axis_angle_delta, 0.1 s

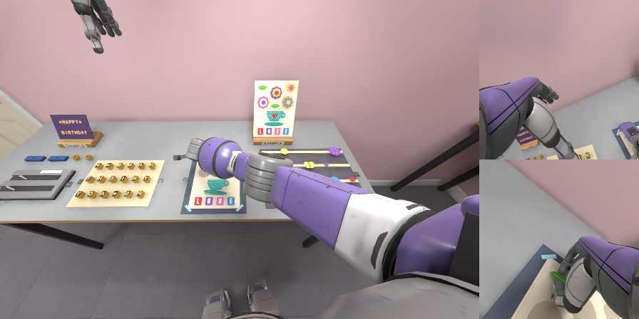R 573 54 -3, 0 0 -100, 99 -13 0, 5, tips 17 32 107, 18 60 108, 7 44 67, -10 41 59. L 551 182 492, 0 0 -100, -100 0 0, 96, tips 15 12 123, 21 -106 124, 4 -106 125, -13 -107 122. Base. Head -11 52. Camera 85 -15 596, 61 -12 -78, -20 -98 0

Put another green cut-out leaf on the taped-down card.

right position: 0.0 0.0 -0.4; rotation: -0.50 0.86 0.04 0.1; gripper: 0.4; thumb: 0.0 0.0 0.0; index: 0.0 0.0 0.0; middle: 0.0 0.0 0.0; ring: 0.0 0.0 0.0
left position: 0.1 0.0 0.0
base: 0.0 0.0 0.0
